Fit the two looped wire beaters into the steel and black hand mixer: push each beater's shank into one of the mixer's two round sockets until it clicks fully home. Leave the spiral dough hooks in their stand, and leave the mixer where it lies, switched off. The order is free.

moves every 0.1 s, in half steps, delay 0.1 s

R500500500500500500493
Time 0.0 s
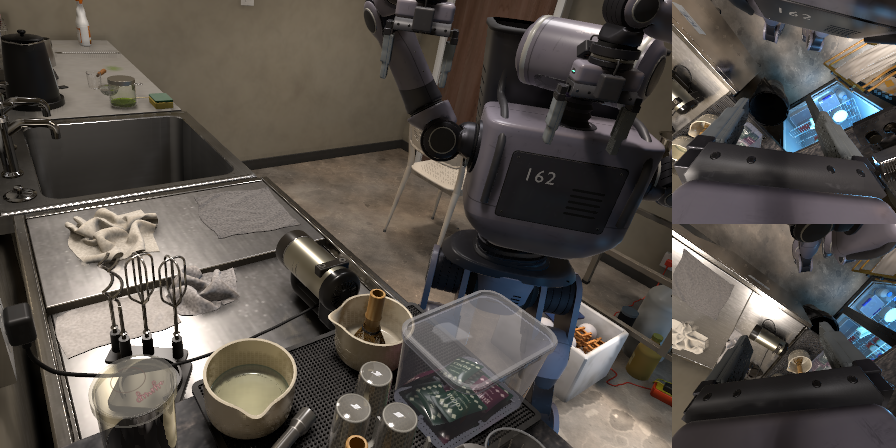C530 R540548469500600499598500480094e531528532 L609562441500600500598500479094e679522449

R493510493496504494500
R483524483487512487481e456532506
R470540472476524480500e437554513
R459550463470532472470e436570523
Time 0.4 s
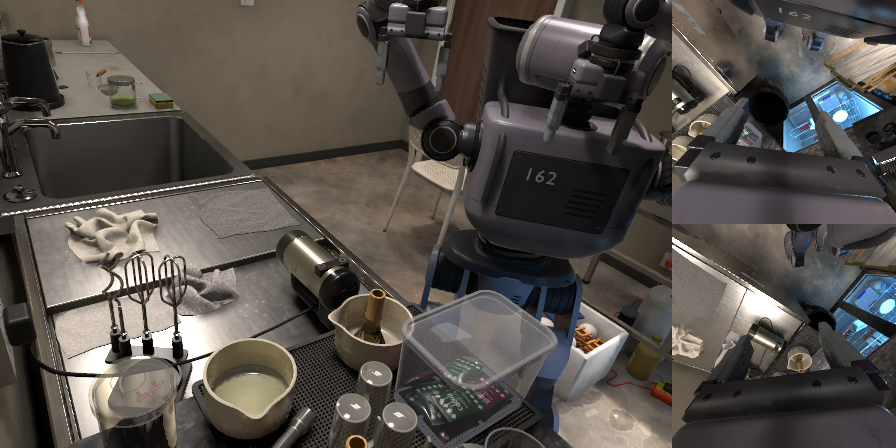C530 R537551467506600493596492474077e527531533 L609562441500600500598500479094e679522449

R456554457467536469500e440578527
R454554456467538469488e444584527
R450554456469540468500e450588526
R451552460473540468486e460588523
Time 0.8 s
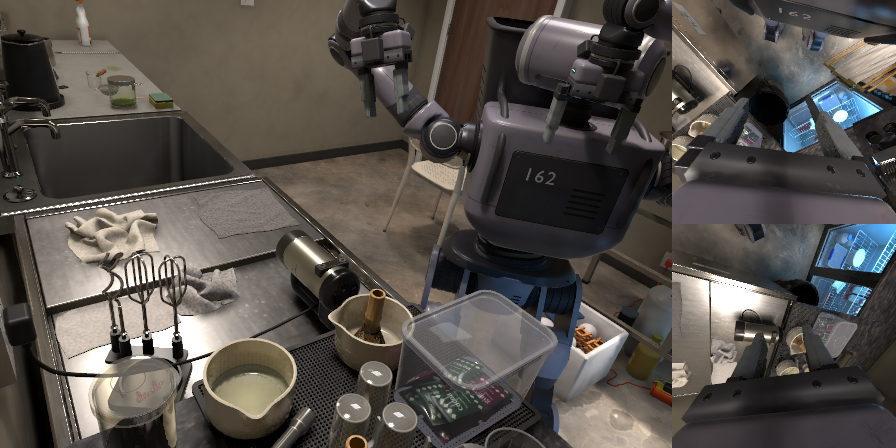C530 R528563458523591466581463455050e514547538 L609562441500600500598500479094e679522449

R451550460475540468500e472580522
R450548458477542466496e486566527
R449548460479544466500e500544530
R447548462483544463500e511526531
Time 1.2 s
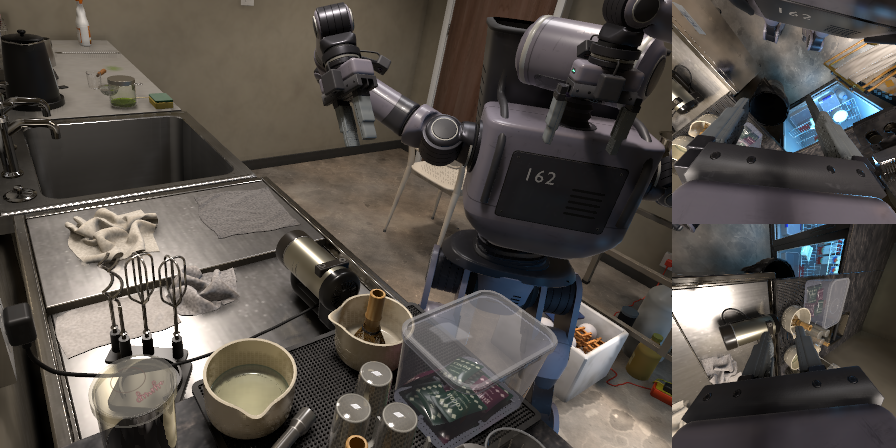C530 R517573449531576443552436443032e507564542 L609562441500600500598500479094e679522449

R445548464487544463500
R443548463489544461500
R443546463489542461500
R443546465491542459500
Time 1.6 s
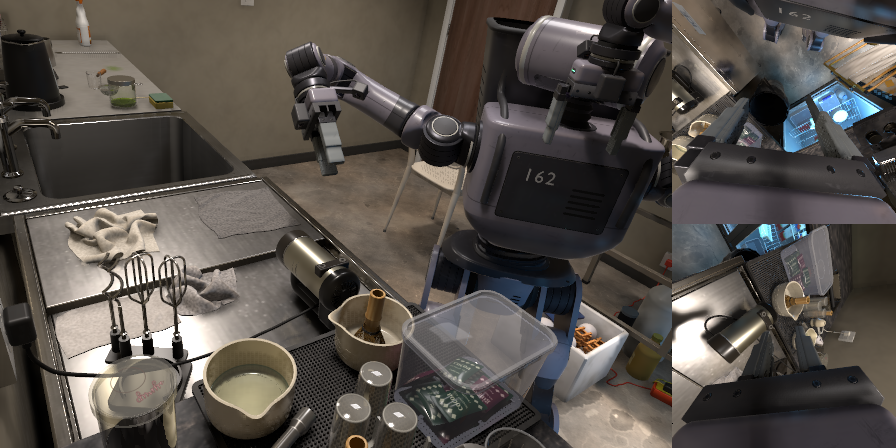C530 R506583440530561427512421440032e508568547 L609562441500600500598500479094e679522449

R443544465493542458500
R443544465494540456500
R443544465494540456500
R443544465496538454500
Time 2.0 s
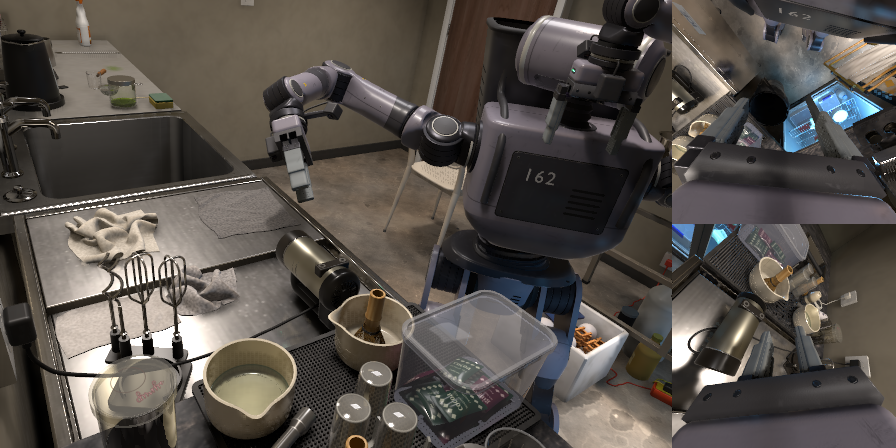C530 R494593432524549416470422446032e507571546 L609562441500600500598500479094e679522449

R443544465498538454500
R441544463500538454500
R441544463500538454500
R441542463500538454500
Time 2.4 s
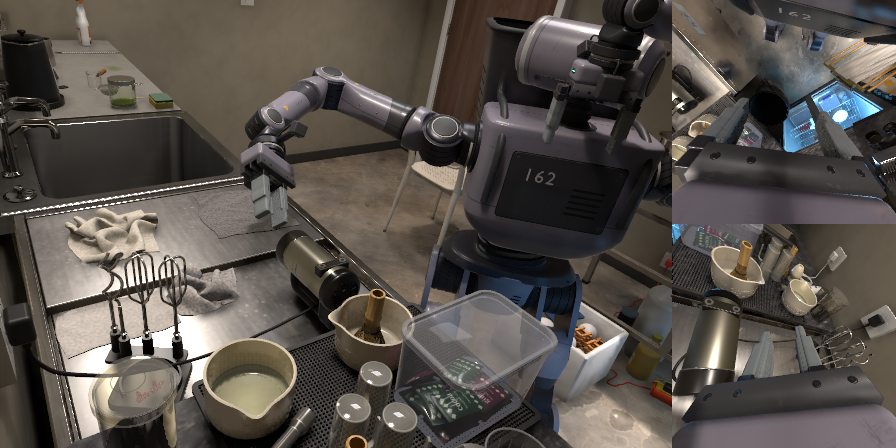C530 R481602424515541410432439460032e503574540 L609562441500600500598500479094e679522449

R438544459502538454500
R438546457502536454500
R436548453504538455500
R431548447507538457500
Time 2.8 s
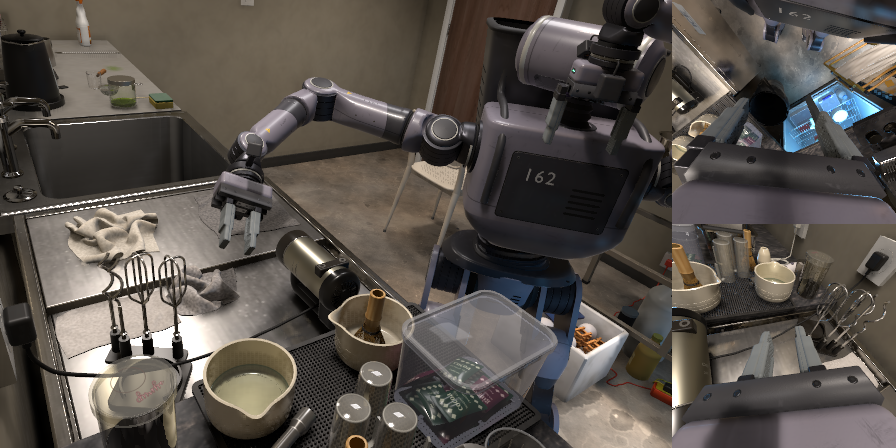C530 R468612415505540408407468481032e498578531 L609562441500600500598500479094e679522449

R433548443507538461500
R435548441507534467500
R443540446506528477500
R456530457505520488500
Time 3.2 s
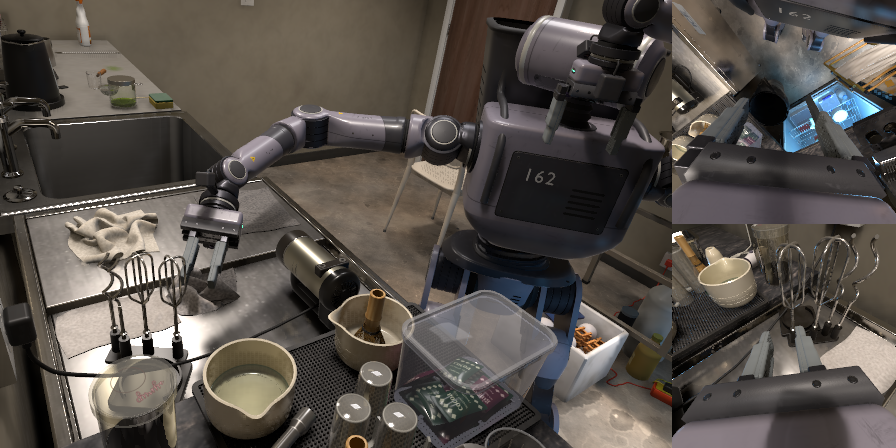C530 R455622403494545411400495504032e495590516 L609562441500600500598500479094e679522449

R476516474503512494500
R491506489
hold
R500498500
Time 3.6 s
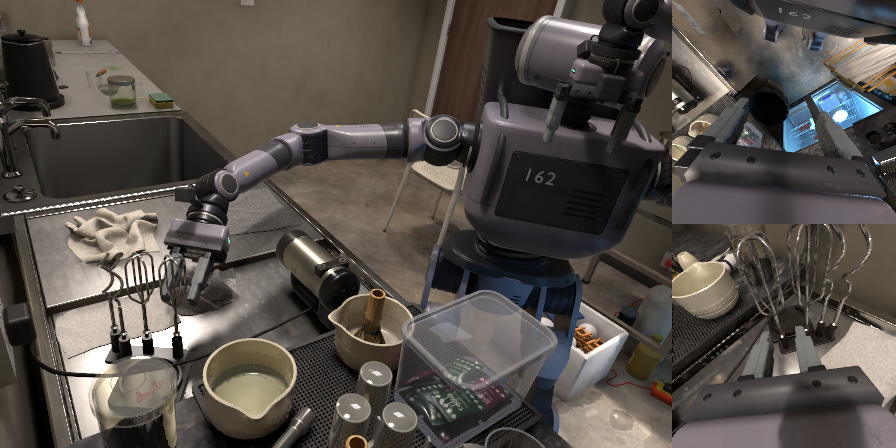C530 R451626398489547413401499512032e495597507 L609562441500600500598500479094e679522449

hold
hold
R501506486500500500496
R502514472500500500492
R503522462
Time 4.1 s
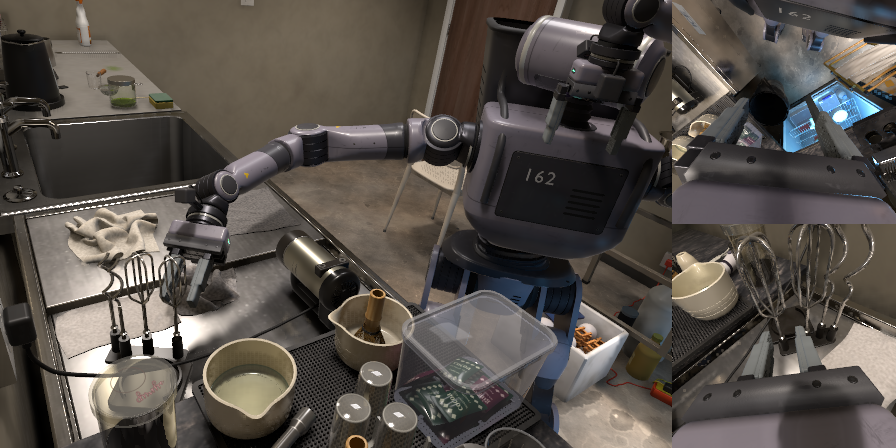C530 R451626396489547413401499512032e495598506 L609562442500600500598500479094e679522449

R501520462500500498490
R501518468
R502514474
R501508486
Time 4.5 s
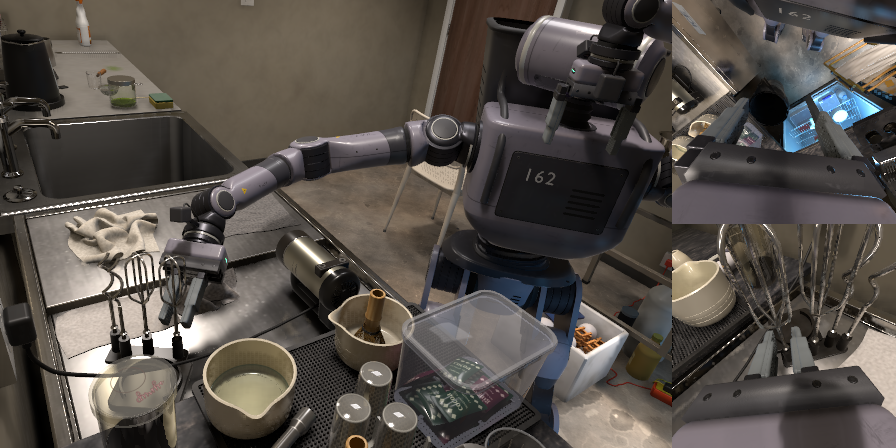C530 R451630389490547413401500511022e496602498 L609562441500600500598500479094e679522449

R500502494
hold
R500500500500500500478
hold
hold
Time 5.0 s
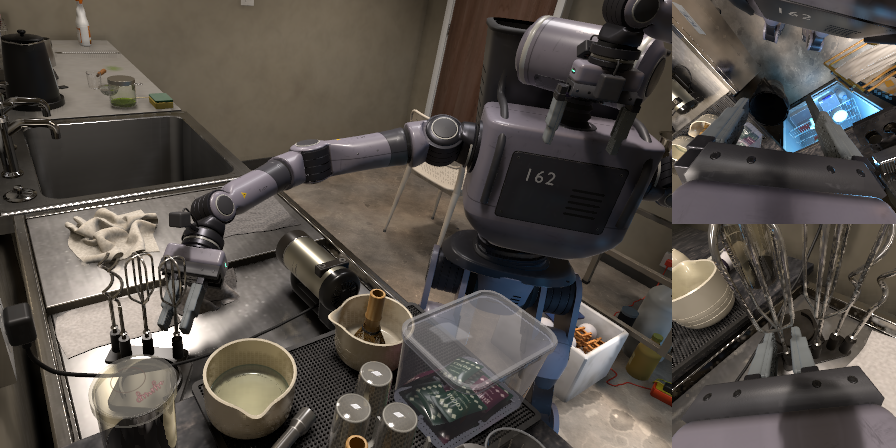C530 R451631388490547413401500512022e497603496 L609562441500600500598500479094e679522449

hold
hold
hold
R500498500
R500482500
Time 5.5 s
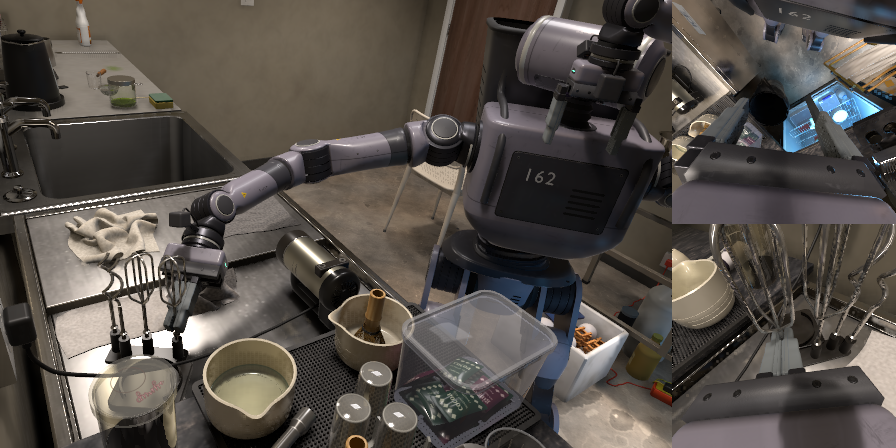C530 R451631388490547413401500512004e497603496 L609562441500600500598500479094e679522449

R500464500
R500454502
R502448502
R515442507500498500500
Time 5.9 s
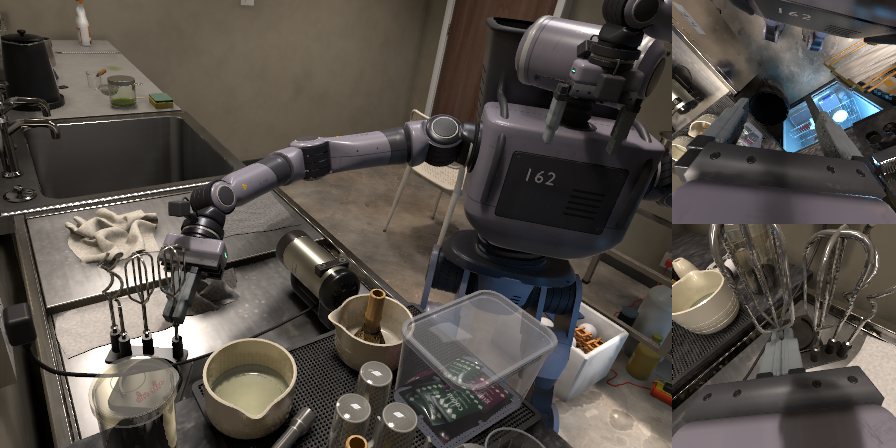C530 R451625388490547413401500512004e496601496 L609562441500600500598500479094e679522449

R533436513500494500500
R554434524500492498500
R571436528498492498500
R585440533498492498500
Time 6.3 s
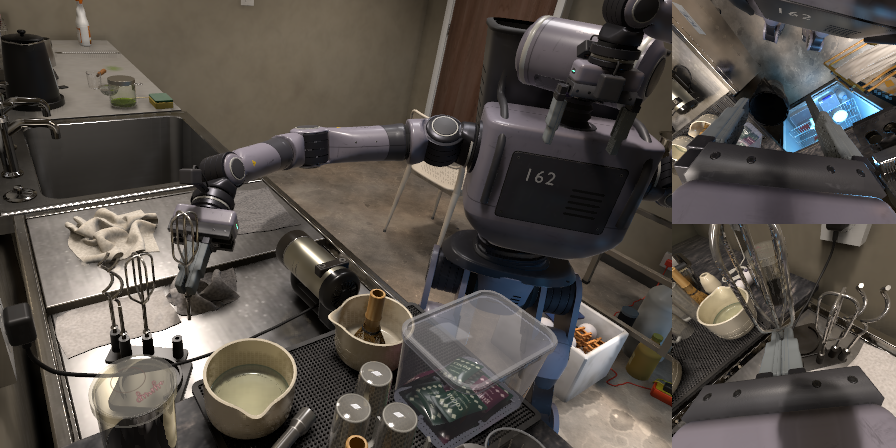C530 R458612391493548412400500508004e495596502 L609562441500600500598500479094e679522449

R589450535498492498500
R593458536
R593464536500496498500
R597470536500494498500
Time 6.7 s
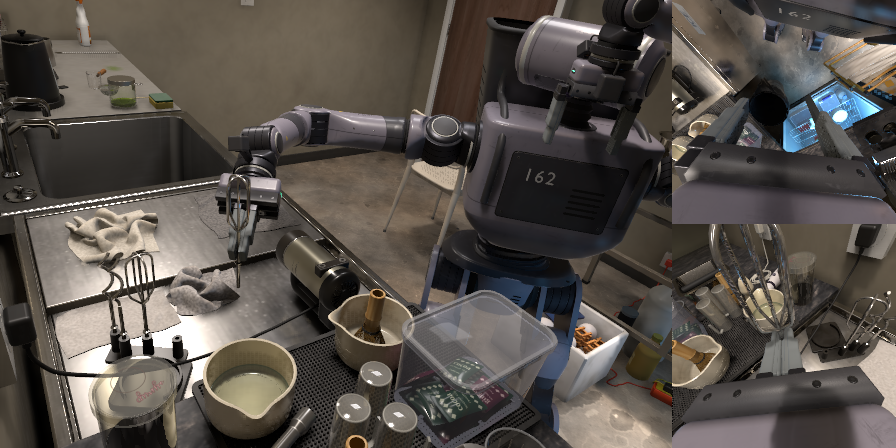C530 R476601399497546411400501504004e495588516 L609562441500600500598500479094e679522449

R597474536
R597478538498496498500
R598482540
R595488538498496498500e513486539
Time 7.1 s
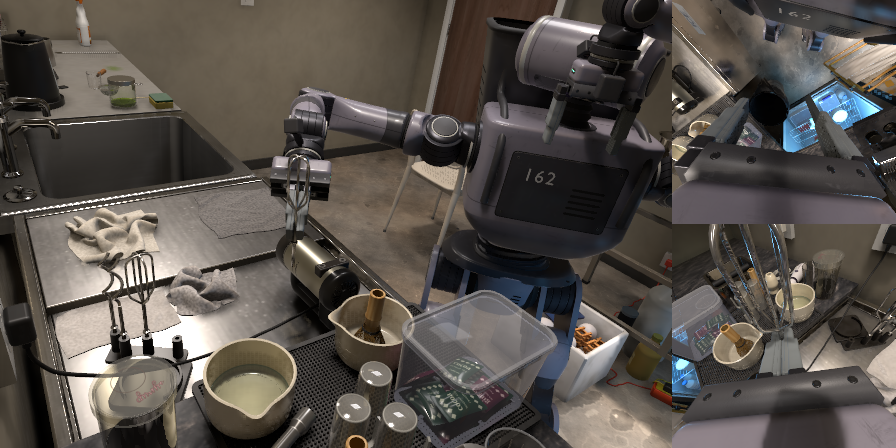C530 R496595407499546411400502502004e497581527 L609562441500600500598500479094e679522449

R587492535498496498500e513490533
R561500529498494498500
R534508521500494498500
R515504509
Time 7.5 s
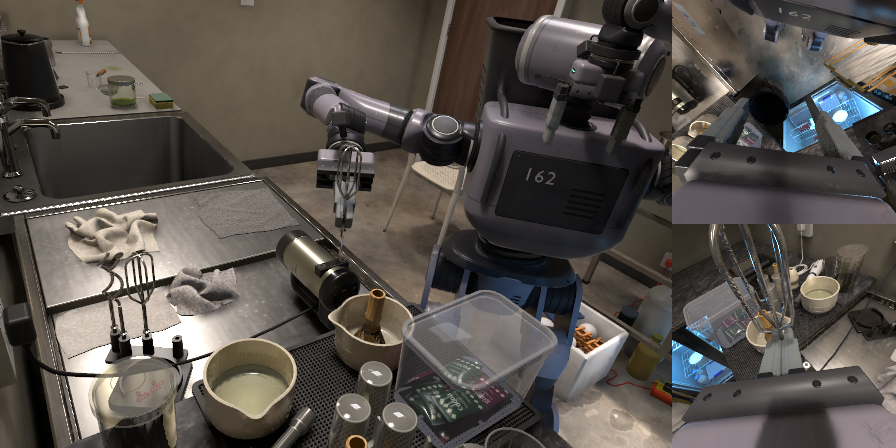C530 R513593415502544410400503499004e500578535 L609562441500600500598500479094e679522449

R504502502
hold
hold
hold
R482502497
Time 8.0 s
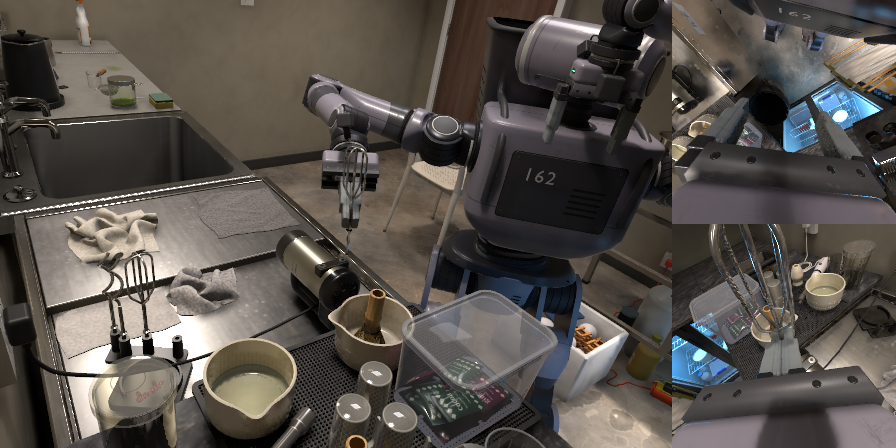C530 R515594416504544410400503498004e501577536 L609562441500600500598500479094e679522449

R464504497
R453510496
R457512495
R474516496498500500500
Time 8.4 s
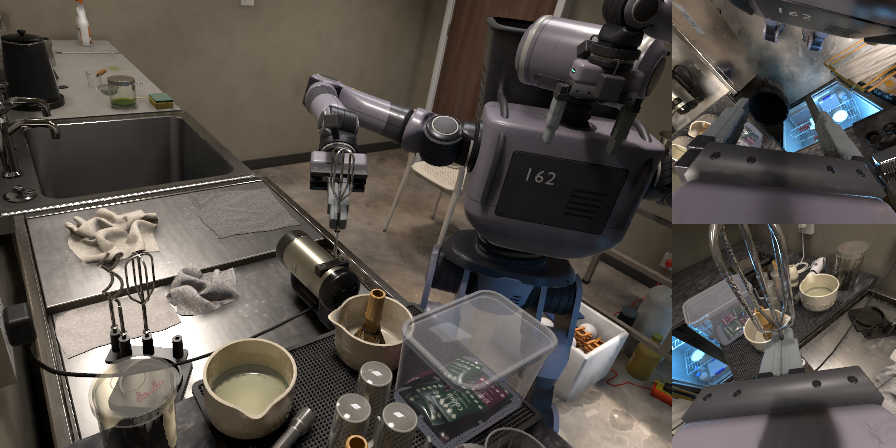C530 R509595416504544410400503497004e501577536 L609562441500600500598500479094e679522449

R488518499
R496512500
R498504500
hold
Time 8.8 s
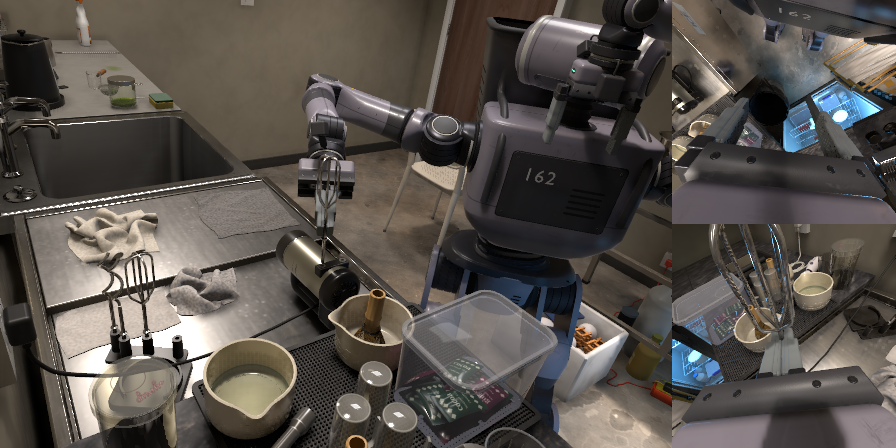C530 R505598415504544410400503497004e501577536 L609562441500600500598500479094e679522449

hold
hold
R500504500
R500508498
R500510498
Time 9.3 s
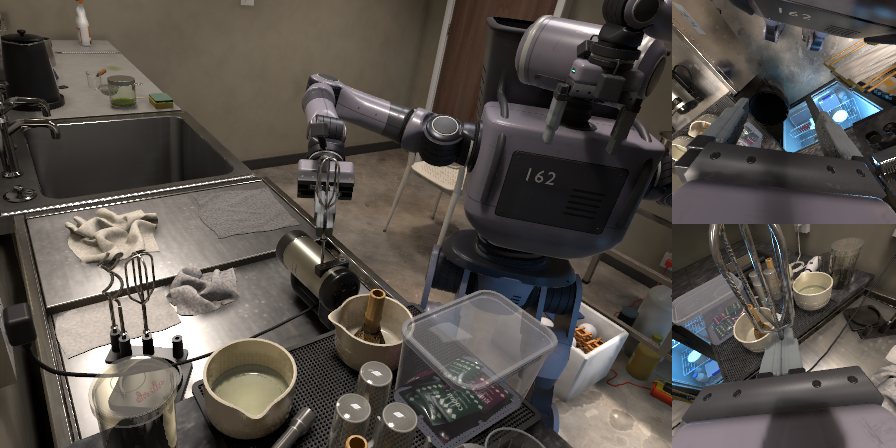C530 R505599415504544410400503497004e501577536 L609562441500600500598500479094e679522449

R500510500
R502512500
R502516500
R502520500
